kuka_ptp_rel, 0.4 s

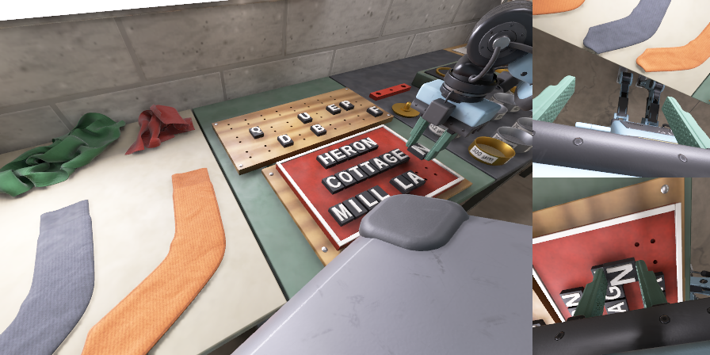R joints 130 111 -79 125 -83 103 -64, 290 -528 875, 1 -1 -100, -98 19 -1, 37. L joints 168 43 -83 103 -47 115 -108, 378 210 1134, 0 0 -100, 0 -100 0, 110. Torso joints 273. Base. Head -38 48. Camera 216 -49 1172, 53 -41 -74, -61 -79 0

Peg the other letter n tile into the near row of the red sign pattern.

R: PTP_REL {A1 -2.00, A2 5.72, A3 0.52, A4 6.72, A5 0.90, A6 -2.50, A7 0.99}
R: GRIP(26.8)
L: PTP_REL {A1 0.16, A2 -0.10, A3 0.07, A4 -0.21, A5 0.08, A6 0.16, A7 0.00}
SET_torso({t1 -1.4})
